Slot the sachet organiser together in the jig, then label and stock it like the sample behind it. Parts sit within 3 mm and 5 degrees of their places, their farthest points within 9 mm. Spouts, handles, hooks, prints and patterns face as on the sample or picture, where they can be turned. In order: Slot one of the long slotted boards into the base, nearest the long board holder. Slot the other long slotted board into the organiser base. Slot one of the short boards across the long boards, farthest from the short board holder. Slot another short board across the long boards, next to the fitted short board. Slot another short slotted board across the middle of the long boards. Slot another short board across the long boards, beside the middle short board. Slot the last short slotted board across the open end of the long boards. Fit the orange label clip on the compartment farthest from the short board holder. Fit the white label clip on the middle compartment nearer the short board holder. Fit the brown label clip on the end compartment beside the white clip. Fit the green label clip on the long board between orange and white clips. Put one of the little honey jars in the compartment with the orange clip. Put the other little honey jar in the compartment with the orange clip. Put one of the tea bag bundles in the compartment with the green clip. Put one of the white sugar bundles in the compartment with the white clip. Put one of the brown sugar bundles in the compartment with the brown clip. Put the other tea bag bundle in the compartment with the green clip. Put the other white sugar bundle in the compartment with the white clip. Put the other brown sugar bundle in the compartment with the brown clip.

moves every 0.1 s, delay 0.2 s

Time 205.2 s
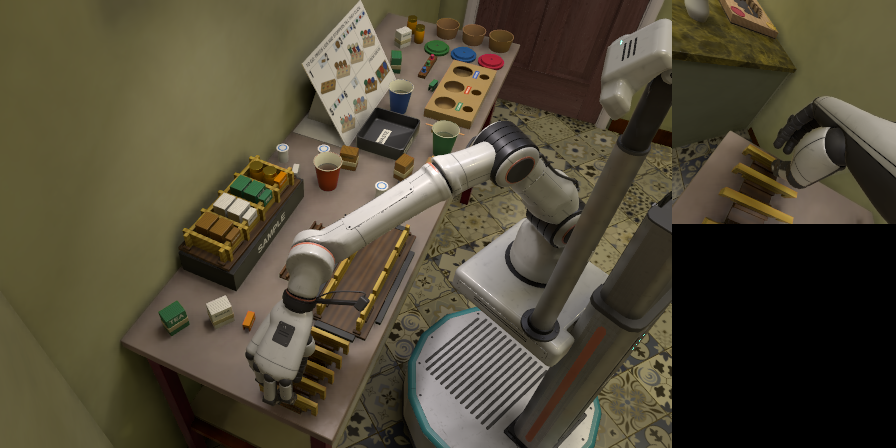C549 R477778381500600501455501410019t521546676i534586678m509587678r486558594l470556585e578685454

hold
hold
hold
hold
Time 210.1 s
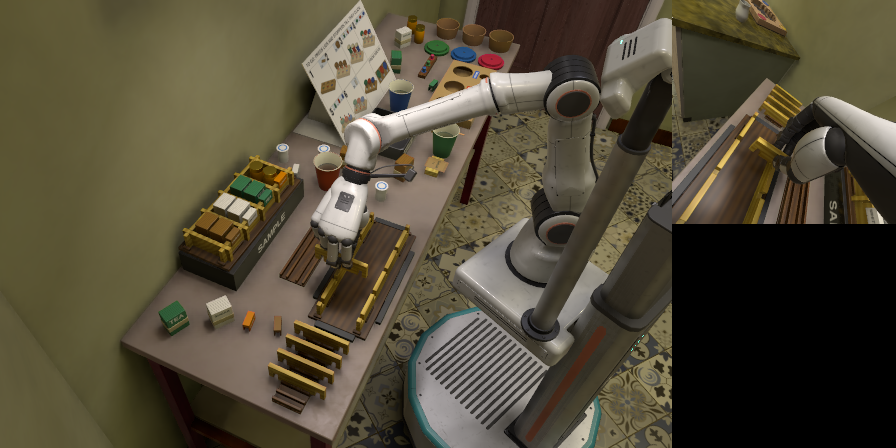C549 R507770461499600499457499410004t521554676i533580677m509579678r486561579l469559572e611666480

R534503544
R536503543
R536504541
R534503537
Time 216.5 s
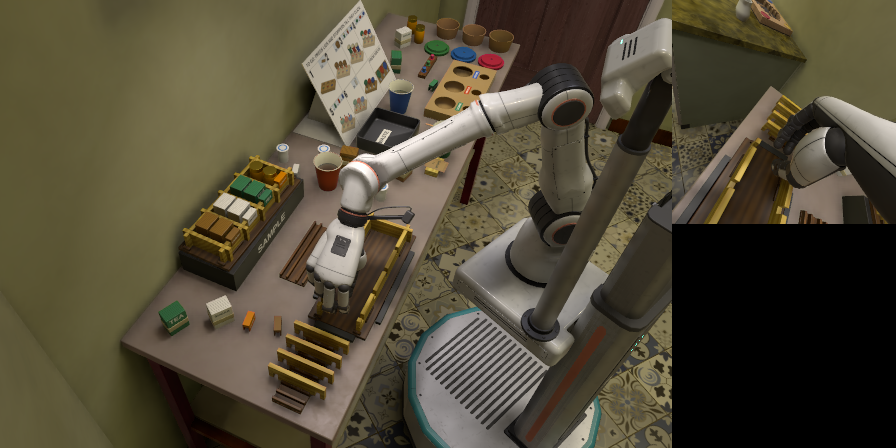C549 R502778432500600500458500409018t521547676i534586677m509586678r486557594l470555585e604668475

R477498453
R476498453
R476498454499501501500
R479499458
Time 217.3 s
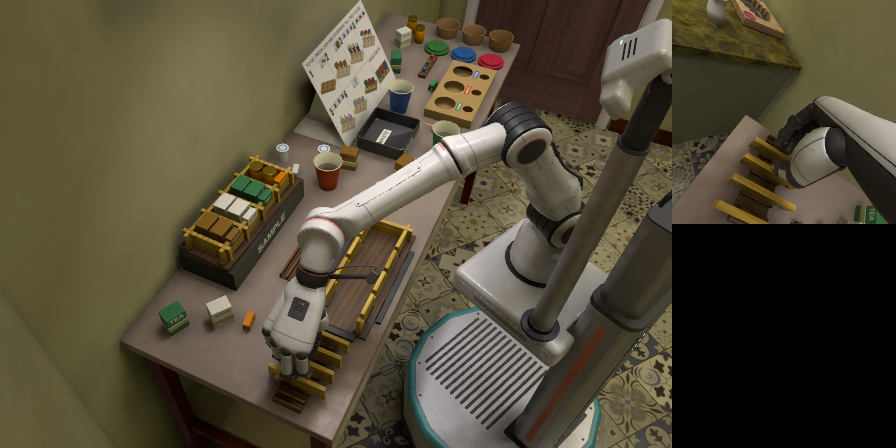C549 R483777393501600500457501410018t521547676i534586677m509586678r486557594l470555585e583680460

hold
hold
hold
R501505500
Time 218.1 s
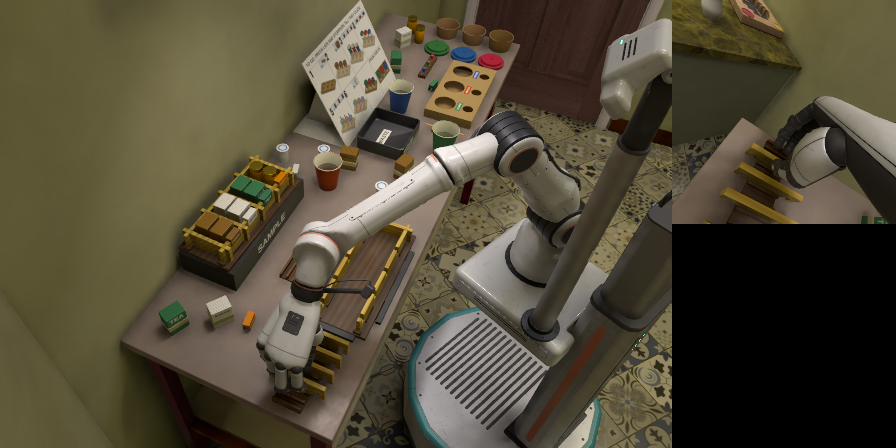C549 R481782389500600500457500410018t521547676i534586677m509586678r486557594l470555585e580682458

R501507501
R501503501
hold
hold
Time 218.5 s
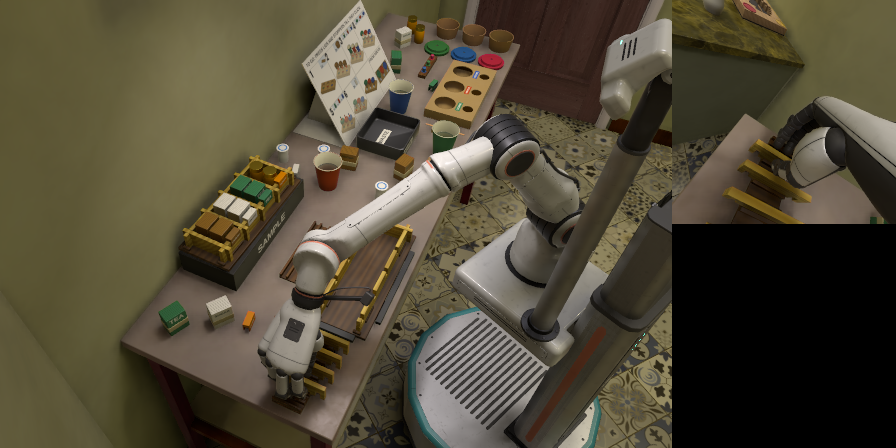C549 R481788389500600500457500410018t521547676i534586677m509586678r486557594l470555585e579683457

Rt500501500i500499500m500498500
Rt500503500i500497500m500496500
Rm500496500
Rt500503500i500497500m500495500
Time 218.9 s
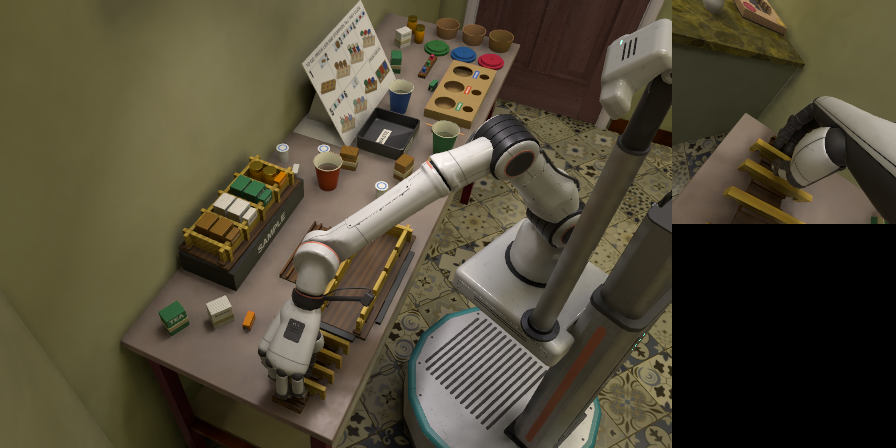C549 R481788389500600500457500410015t521548676i534585678m509584678r486557594l470555585e579683457

Rt500503500i500497500m500495500
Ri500497500m500495500
Rt500498500i500496500m500501500
Ri500496500m500501499
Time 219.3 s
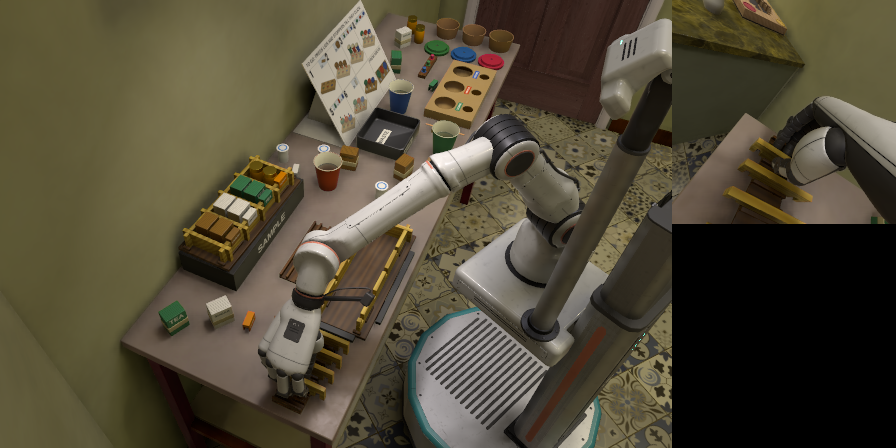C549 R481788389500600500457500410009t522551676i534582678m509580678r486557594l470555585e579683457

Ri500496500
Rt500506499i499499499m500497499r500501499
Rt501517495i498496497m499492497r500501497l500501497
Rt503527491i497491496m499488495r500500496l501500496
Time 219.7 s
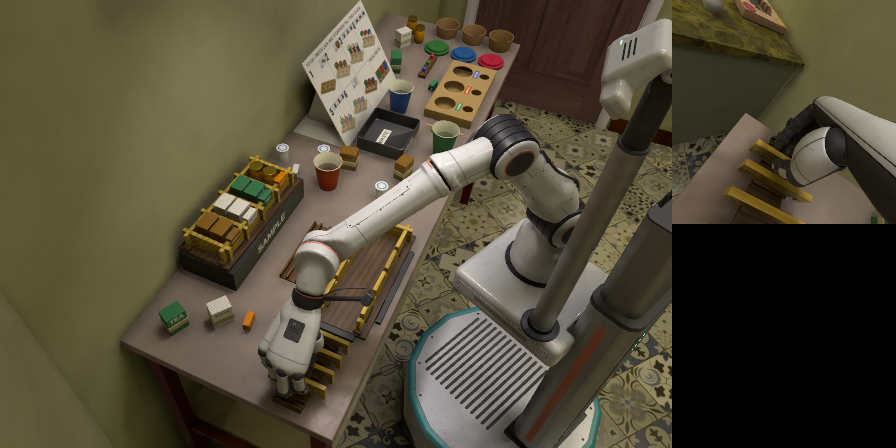C549 R481788389500600500457500410009t521549676i534578678m509580677r486557594l470555585e579683457

R500498500t503526490i497488495m499487494r500500496l501501496
R500489500i498487495r500500496l501501496
R501478501r500500496l501501496
R501465502r500501496
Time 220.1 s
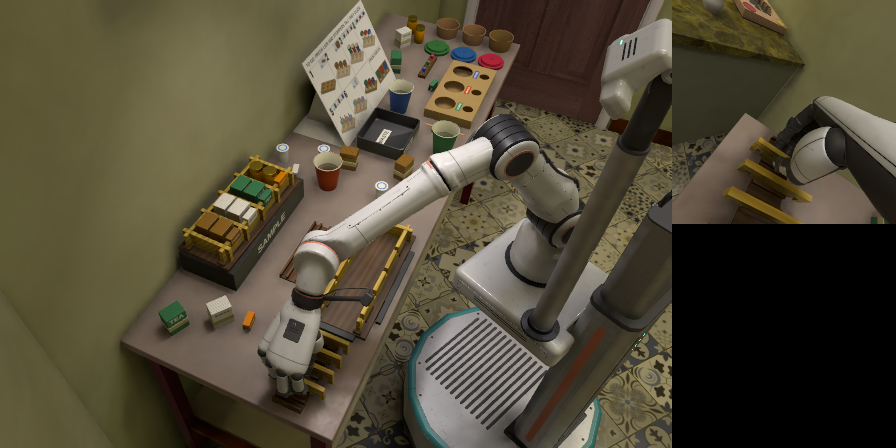C549 R481788389500600500457500410004t522553676i533579677m509578677r486557589l470556580e579684457

R503458505t502524491r500501496l500501497
R510460517
R517470532r499501496l500501497
R522485543
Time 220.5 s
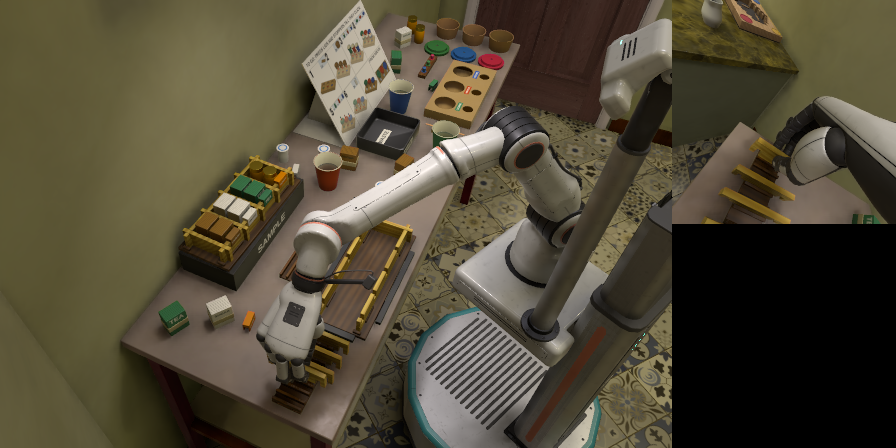C549 R482772391500600499457499410004t522553676i534578677m509578677r486558584l470558576e583680459

R524497547r499501497l500501497
R525503548
R525503549m499487494r500502498
R525504548
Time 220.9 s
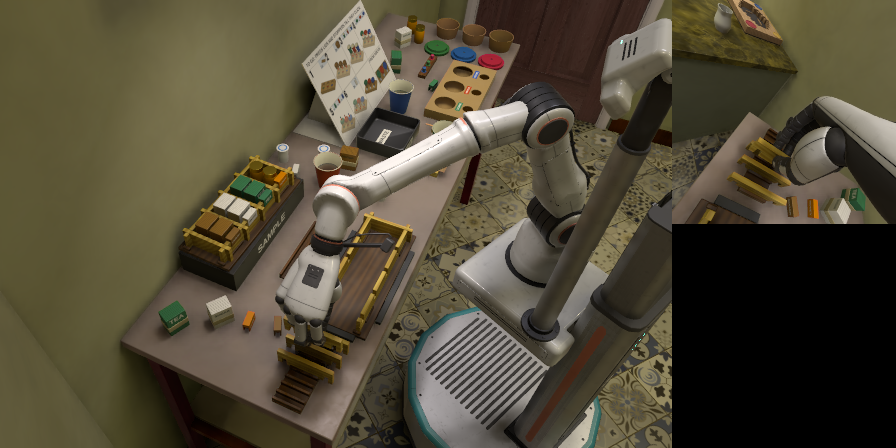C549 R491767409499600499457499410004t522553676i534578677m509578677r486558581l469559573e594672467

R526504549
R526504548
R525503548
R525504548
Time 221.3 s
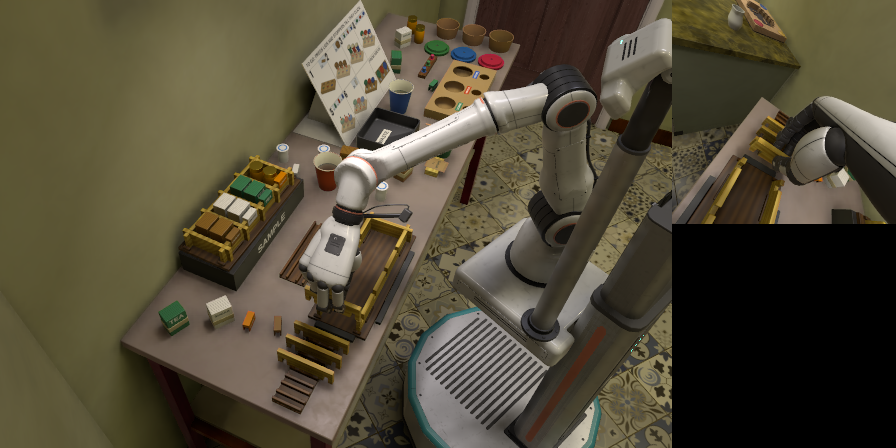C549 R501769430499600499457498410004t522553676i534578677m509578677r486560579l469559572e606667474

R526503549
R526504549
R525504548
R525504549
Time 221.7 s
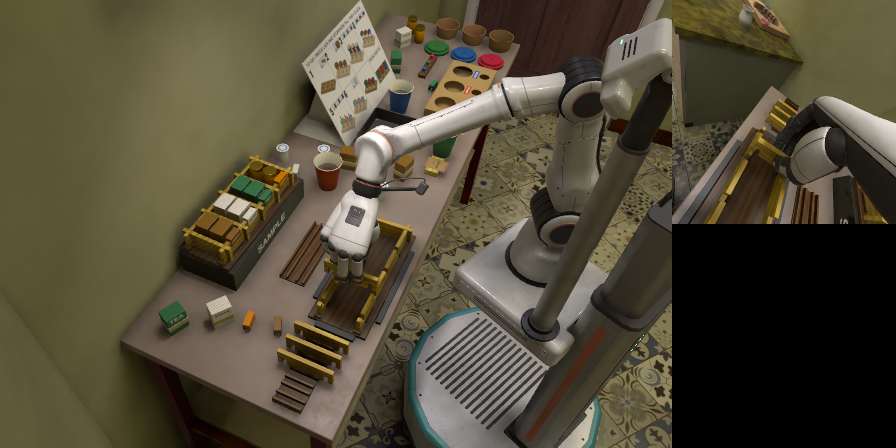C549 R513770453499600498457498410004t522553676i534578677m509578677r486560579l469559572e618665479

R525503548
R524503545
R521503540
R516503531
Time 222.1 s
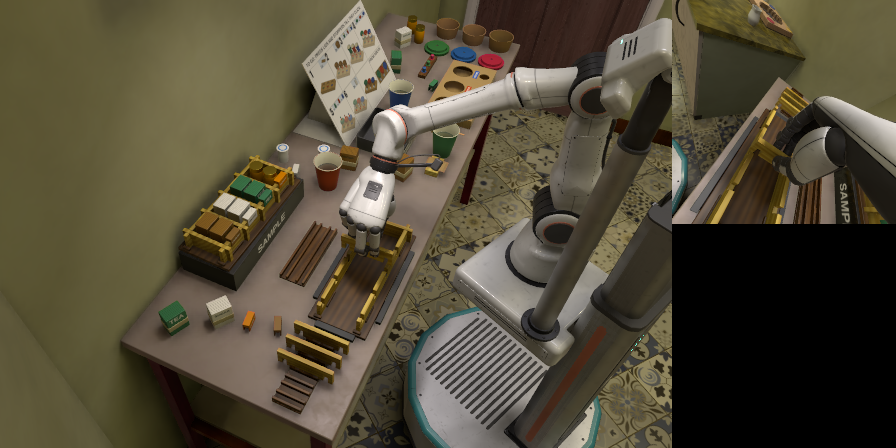C549 R523771473499600499457498410004t522553676i534578677m509578677r486560579l469559572e623664480

R511502521
R506501511
hold
hold
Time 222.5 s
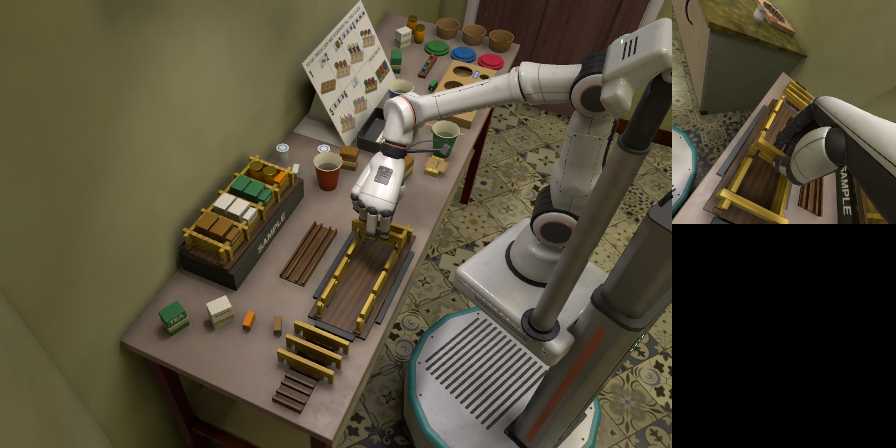C549 R528772483499600499457499410004t522553676i534578677m509578677r486560579l469559572e624664480

hold
R503504501499499501500
R504507502498498503500i497488496m499486493r500501500
R503505502498499503500
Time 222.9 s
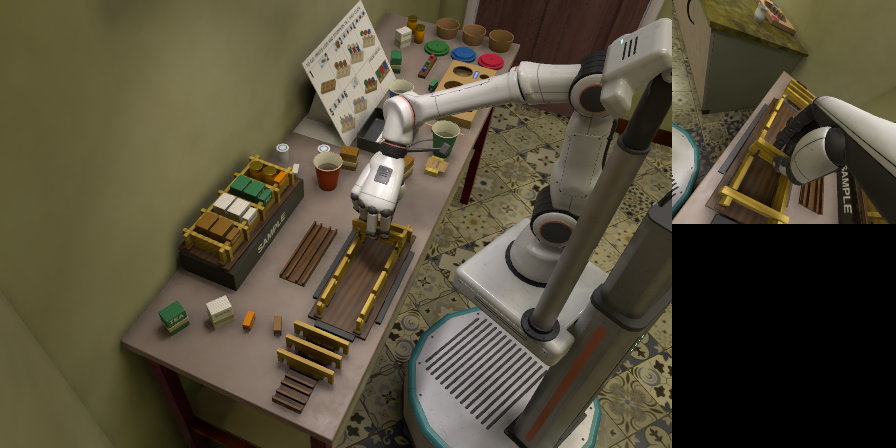C549 R528772483500600500457499410004t522553676i534578677m509578677r486560579l469559572e624664480

hold
hold
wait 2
R501500500499500500500
R501502500
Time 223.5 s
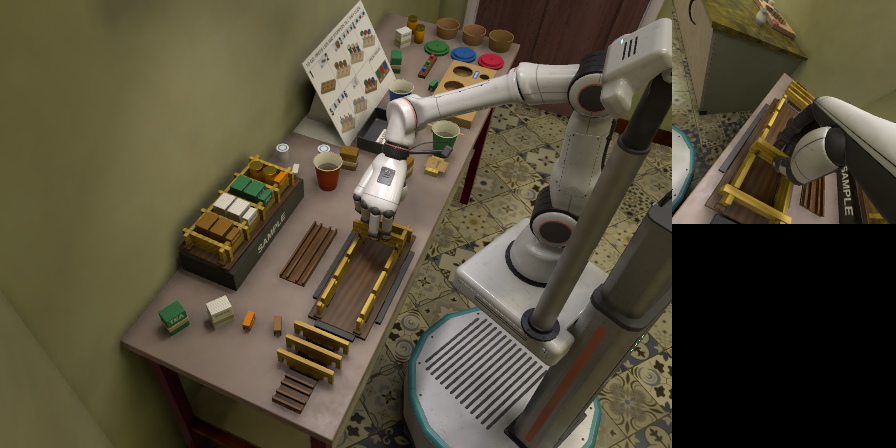C549 R529774483497600497459496409004t522553676i533578678m509578677r486561580l469559572e624664481

R501508500499500500500
R501514501
R502517501
R501517501500500500500
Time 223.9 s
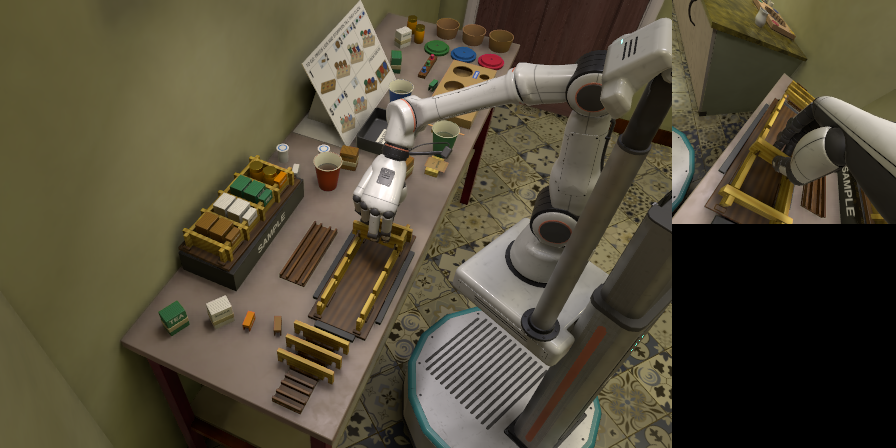C549 R529777483497600496459495409004t522553676i533578678m509578677r486561580l469559572e621664482

R501517500
R502517500
R502517501
R502515501
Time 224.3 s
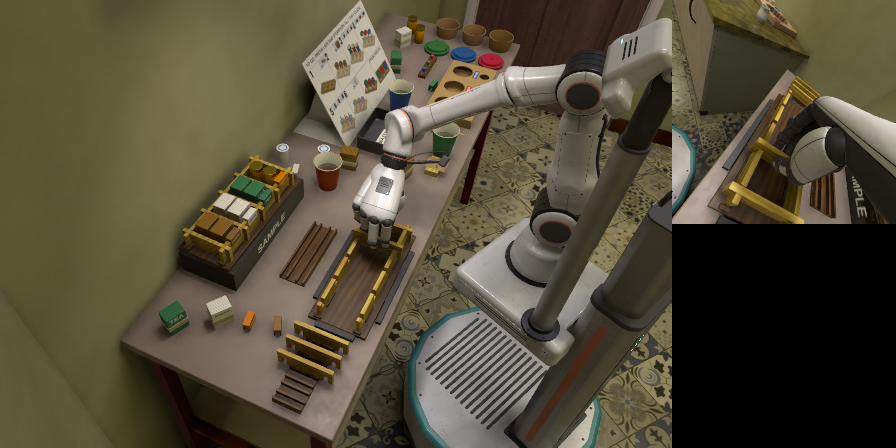C549 R529784483497600496459495409004t522553676i533579678m509578677r486561580l469559572e618665483

R502509500t503525490i498489495m499488494
hold
hold
R502509500
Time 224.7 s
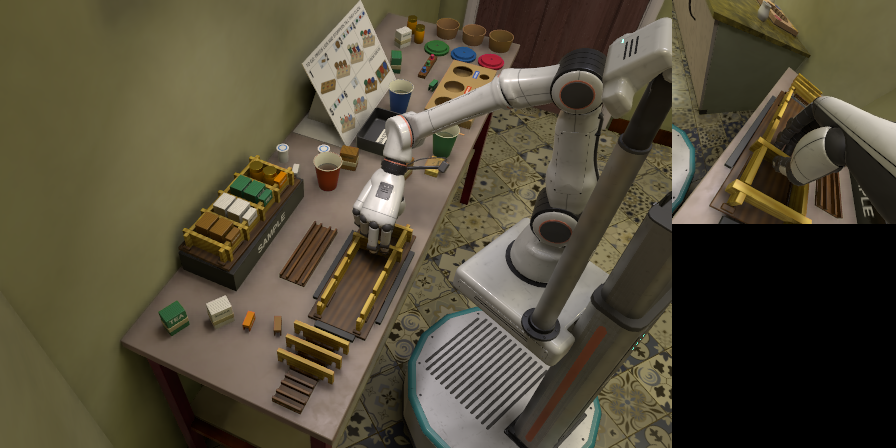C549 R529787483497600496459495409004t522553675i533578677m509578677r486561580l469559572e616665484

R502508500
R501504500
R501500500t502519493i498492497m499491496
R501500500t500507498i499497499m499497499
Rt500499500i500501500m500500499
Rt500499500m500501500
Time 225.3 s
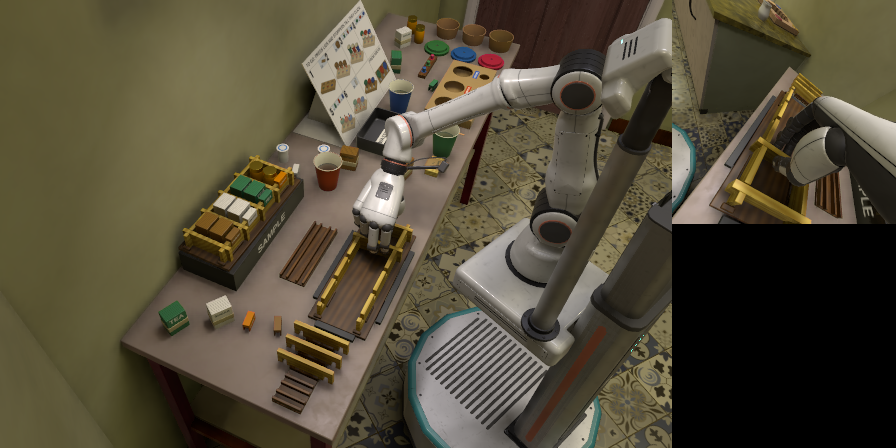C549 R529787483497600496459495409005t522552675i533579677m510578677r486561580l469559572e617665484

Rt500499500i500501500m500501500
Ri500501500m500501500
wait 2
R501497500
R500489500
R499480498t500500499
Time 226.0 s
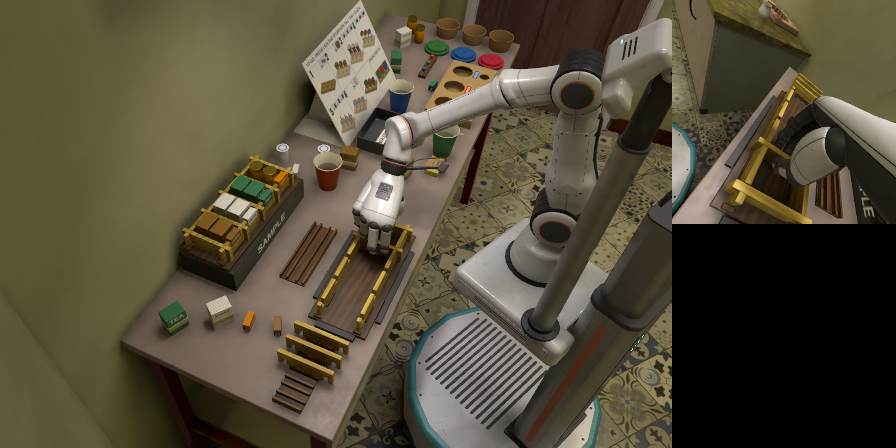C549 R529787483497600496459495409009t522550676i534581677m510580677r486561580l469559572e616665484

R493476485
R486479471t500498500i500503500m500504500r500499502l500499502
R480488460501500499500i500504500m500505500r500496505
R476497455t500497502i500504501m500505501r500497508l501497507
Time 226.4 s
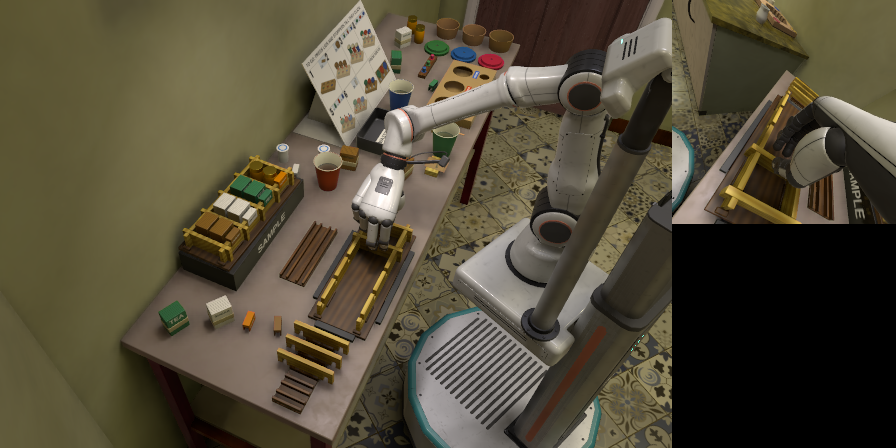C549 R527780480497600496459495409009t522550675i534581677m510580677r486561580l469559572e620665482

R475502451i500503501r500499506l501498505
R475502451r500500504
R475501451500501501500t500499500r500500503l501498504
R475501452m499501500r500500503
